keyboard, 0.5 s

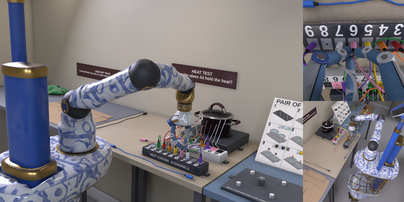R 146 500 1268, 0 100 0, -32 0 95, 7, tips 0 -12 147, 8 5 145, -13 1 146. Base. Camera 590, 1 24 97, 100 -4 0

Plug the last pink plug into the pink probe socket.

> a12 r94 w21 e21 z5 index 2 1 2 middle 1 3 1
